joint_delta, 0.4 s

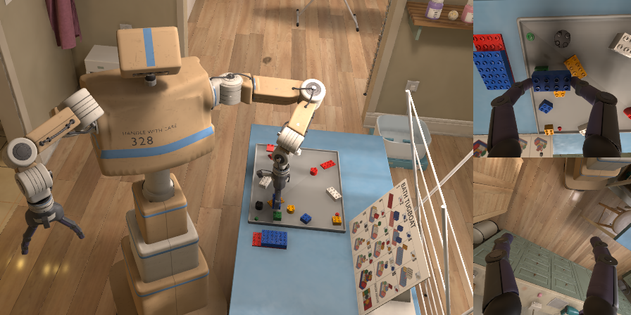R joints 132 -12 116 86 78 42 110, 407 -393 368, 0 0 -100, 0 100 0, 126, tips 0 -74 146, 0 74 147. L joints 91 71 -116 126 -69 -15 114, 247 402 87, -1 0 -100, -88 47 1, 58, tips 0 37 146, 0 -38 146. Torso joints 608. Base. Camera 1354 -312 1431, -68 33 -66, 40 92 5

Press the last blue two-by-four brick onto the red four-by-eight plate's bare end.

R501500499501501501500500i500500500 L478278524405514527628485t500469490i500545483 B500500500
